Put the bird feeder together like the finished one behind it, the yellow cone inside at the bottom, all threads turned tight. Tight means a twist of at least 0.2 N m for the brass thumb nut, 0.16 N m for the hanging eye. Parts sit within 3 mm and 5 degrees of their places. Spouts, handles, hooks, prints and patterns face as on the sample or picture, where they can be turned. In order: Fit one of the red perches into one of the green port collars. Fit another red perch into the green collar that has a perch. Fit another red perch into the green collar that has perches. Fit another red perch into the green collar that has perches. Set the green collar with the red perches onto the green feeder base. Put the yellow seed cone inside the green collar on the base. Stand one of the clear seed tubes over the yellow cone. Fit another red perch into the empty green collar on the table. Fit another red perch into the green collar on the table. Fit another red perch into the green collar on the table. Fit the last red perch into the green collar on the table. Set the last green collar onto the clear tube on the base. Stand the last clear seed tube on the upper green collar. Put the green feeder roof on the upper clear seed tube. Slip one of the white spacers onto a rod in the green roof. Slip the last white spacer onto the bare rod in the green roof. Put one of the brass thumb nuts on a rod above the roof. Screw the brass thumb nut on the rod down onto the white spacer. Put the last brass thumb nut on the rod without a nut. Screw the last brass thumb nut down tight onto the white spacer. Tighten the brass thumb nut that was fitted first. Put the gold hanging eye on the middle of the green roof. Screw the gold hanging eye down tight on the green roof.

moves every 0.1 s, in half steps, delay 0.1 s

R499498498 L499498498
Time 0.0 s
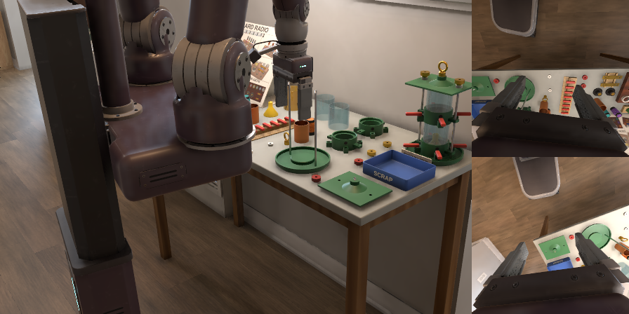C524 R526606543500600500458500591094e508496502 L485610618500600500459500591094e463504573

R500498494
R500498487
R503494470500502500500
R508490445500506500500
R513486414500508500500
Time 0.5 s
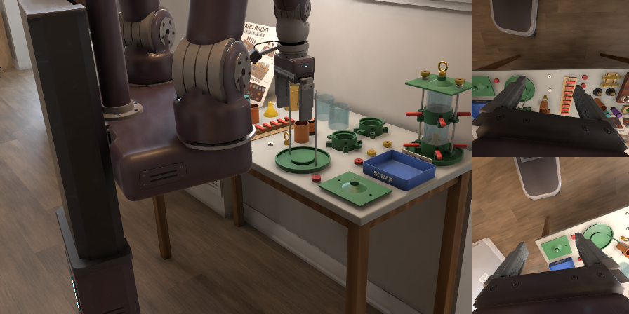C524 R527606539500600500459500591094e508495500 L485610618500600499459501591094e463504573

R517484388500510500500
R523482371500512500500
R523480365500512500500
R522480361497512499500
R523480359497512499500
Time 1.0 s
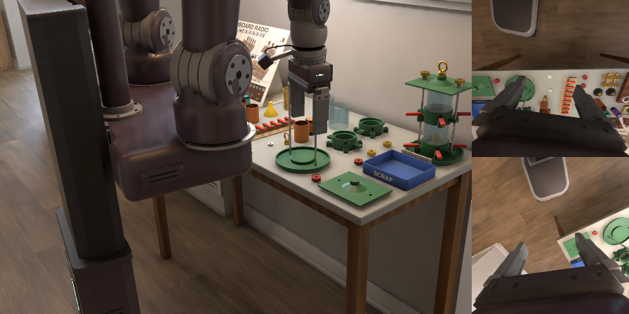C524 R532601508500600501468499595094e508486482 L485610618500600499459501591094e463504573

R523480359497512499500
R523480359497514499500
R523480359496514499500
R521480357496514499500
R517480359496512501500 L499498498
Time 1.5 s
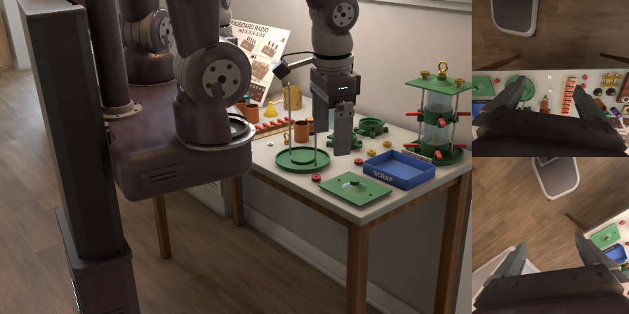C524 R537596471500600502480498598094e502480462 L485610618500600499459501591094e463504574

R512480358496512499500
R506480358496512499500
R497480363496510499500
R494482378496506499500
R492486402496504501500
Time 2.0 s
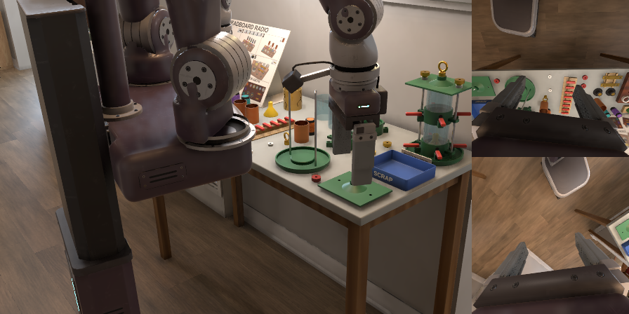C524 R539591436501600502490498599094e499479452 L485610618500600499459501591094e463504573

R494490435496504501500
R497494463
R499496484
R500498494
hold
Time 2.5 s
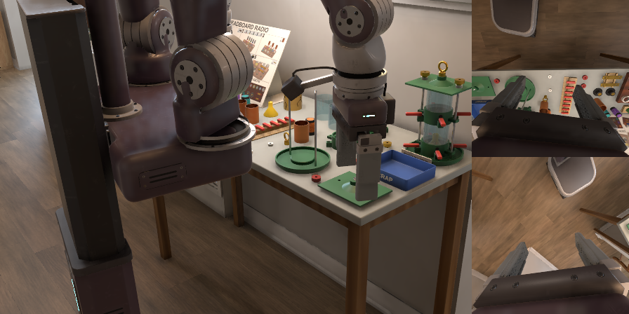C524 R538590424500600501492499600094e500479448 L485610618500600500459500591094e463504573

R499500498498500501500
hold
hold
L500500500500500500460
L499502503500496500460
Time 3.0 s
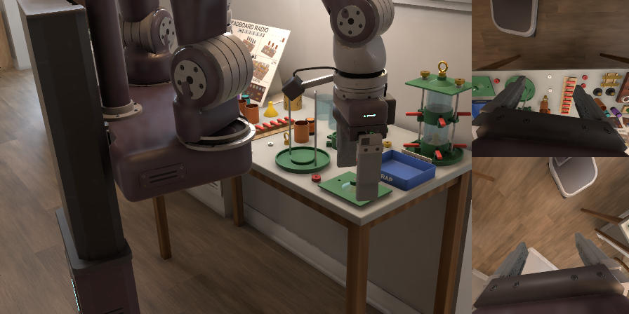C524 R538590424500600500492500600094e500479448 L485610618500600500459500591089e463504573

L499508509500490500460
Re500502500 L501522523500474500466e510508532
L503538537500456500500
L505556557502436499500
L504570572502418499500
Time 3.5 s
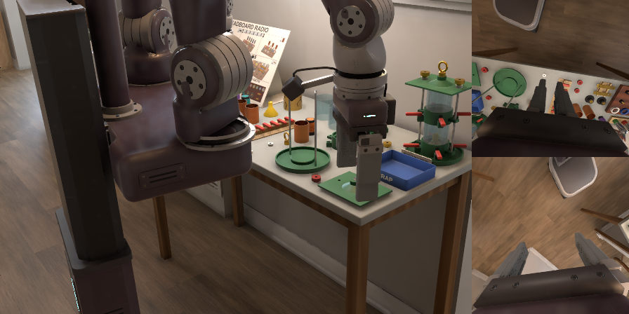C524 R538590424500600500492500600094e500480448 L485616624500600499438501579020e465507580

L504578580502408499500
L505582582502402499500
L505584584502400499500
L505584582504402499500
L505584576504406501500
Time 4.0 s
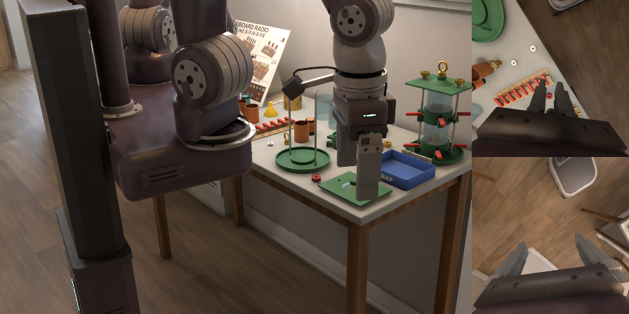C524 R538590424500600500492500600094e500480448 L487638645500600499400500504020e469528599

L505580563504416501500
L503570543502438499500
L501558525504462499500
L499540511504482499500
L499524503
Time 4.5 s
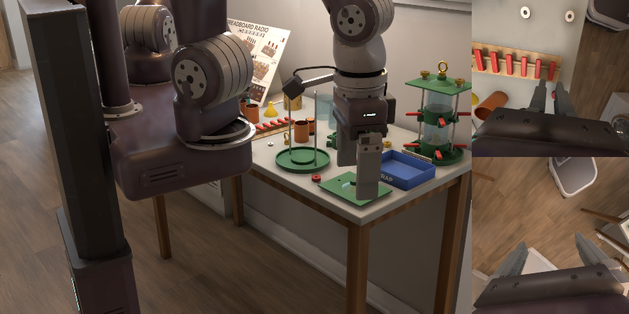C524 R538590424500600500492500600094e500480448 L488657657499600499414499449020e471551610

L498512501
L500506500
hold
hold
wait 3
L497496497
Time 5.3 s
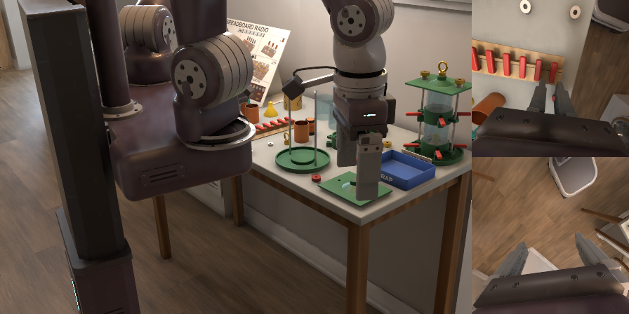C524 R538590424500600500492500600094e500480448 L488660658500600500414500449020e471555610

hold
L499496498
hold
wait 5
L503500491500498500500
L505502484
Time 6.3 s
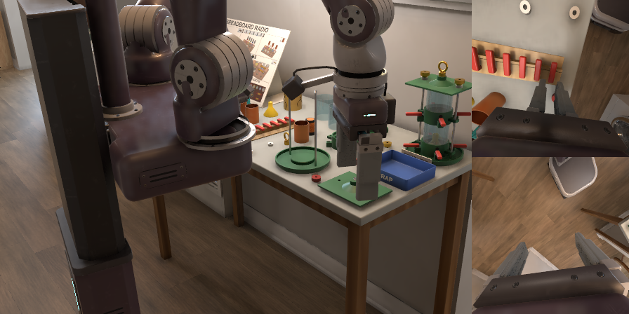C524 R538590424500600500492500600094e500480448 L488660658500600500414500449020e471554610

L505506484
L505510488
L504516492
L501520497
L500516500
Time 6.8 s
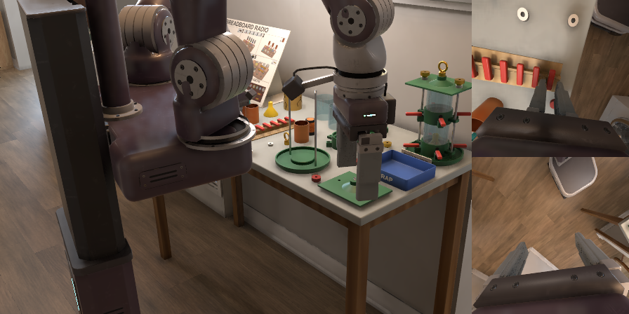C524 R538590424500600500492500600094e500480448 L489663655500600500415500448020e472555609

L499508498
hold
hold
L499498498500500500480
hold
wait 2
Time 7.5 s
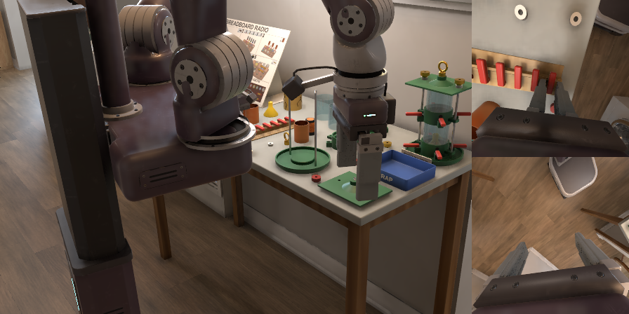C524 R538590424500600500492500600094e500480448 L490665655500600500415500448020e472558609

hold
hold
hold
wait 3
L497492499
L497484499
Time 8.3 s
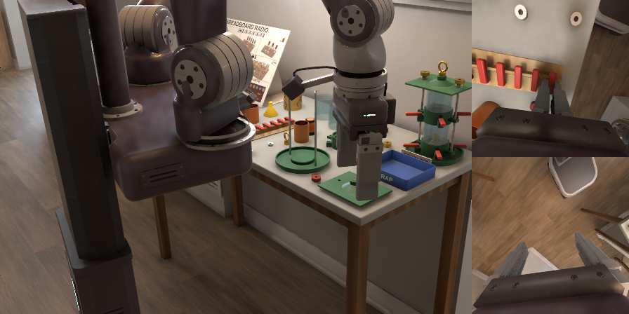C524 R538590424500600500492500600094e500480448 L490665655500600500415500448011e472558609

L499462496
L502440493500506500500
L508418479500530500500
L515410462498554501500
L523416445498566501500
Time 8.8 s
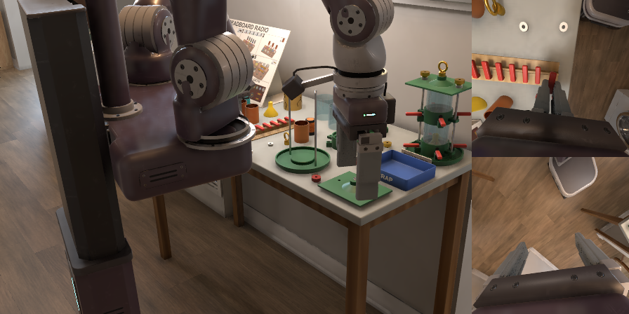C524 R538590424500600500492500600094e500480448 L491651652500600501408501461011e472546607

L528430435498570501500
L530448434498564501500e513444454
L527464439498554501500e510464459
L519480459498536501500
L508490479498518501500
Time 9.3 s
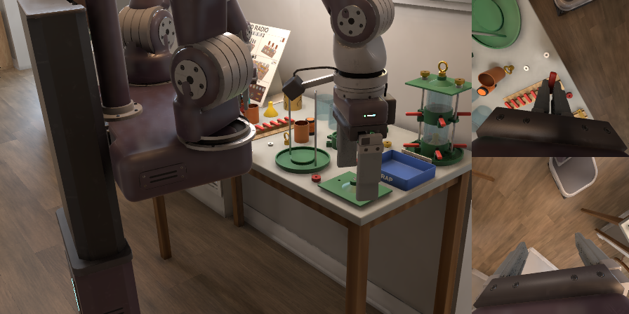C524 R538590424500600500492500600094e500480448 L498637637500600501401500515011e475528596

L501496491
hold
hold
hold
B502503497
B507511489
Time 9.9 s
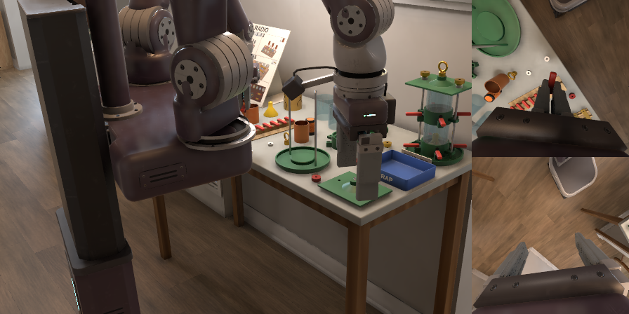C524 R538590424500600500492500600094e500480448 L498636635500600500402500519011e476527594

B515522477
B523534465
B529542456
B533548450
B535551447
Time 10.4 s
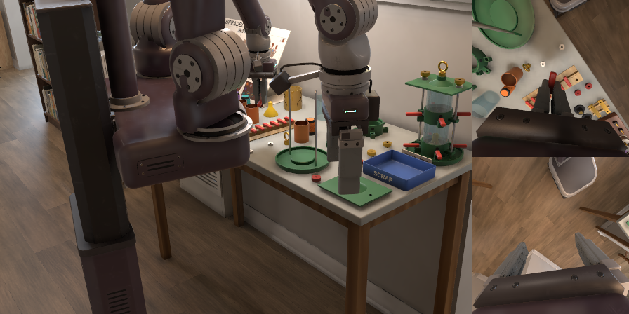C524 R533590431500600500502500600094e498479460 L514636646500600500404500529011e488527608

L501498497500502500500 B535550447
B532546451
B527540458
B521531467
B514520479
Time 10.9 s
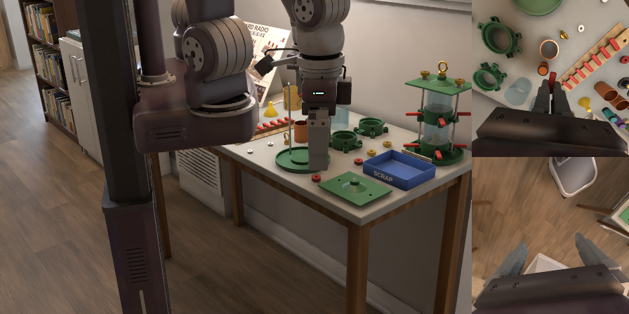C524 R528590449500600500520500598094e498480482 L549636663500600500411500546011e515527629

B506508491
hold
L496494493
hold
hold
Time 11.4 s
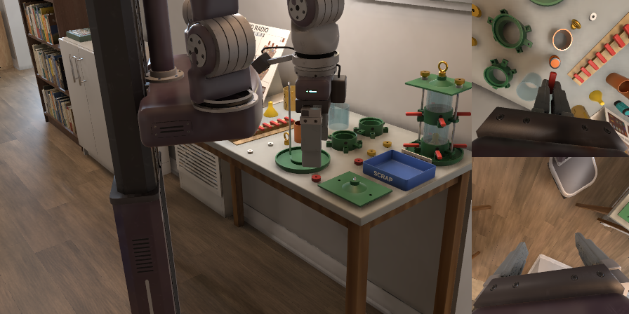C524 R526590451500600500524500597094e499480486 L556636664500600500413500550011e521526632

hold
hold
hold
hold
L500498494500504500500
